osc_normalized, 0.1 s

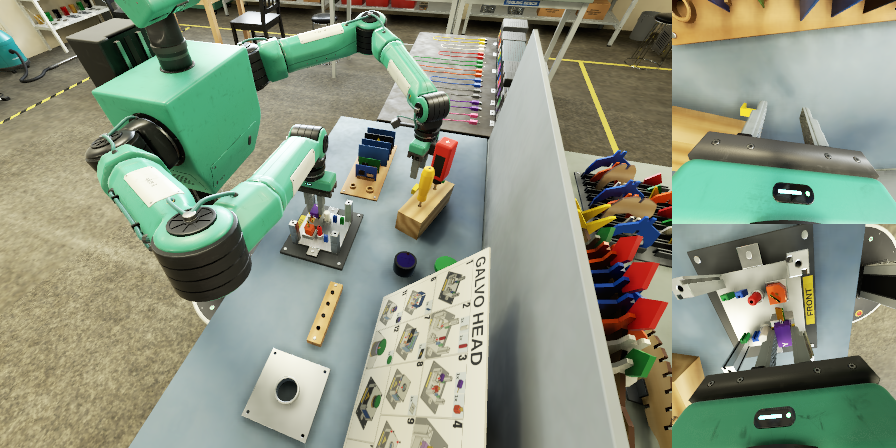R 408 -66 71, 0 0 -100, -100 0 0, 21. L 642 215 43, 0 0 -100, 27 96 0, 50. Base. Camera 669 -586 666, -24 61 -75, 94 33 -3

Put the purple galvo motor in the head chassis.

[0.000, 0.002, 0.001, 0.001, -0.001, -0.007, 0.44, -0.001, -0.017, 0.012, -0.008, -0.020, 0.000, 0.10, 0.000, 0.000, 0.000]
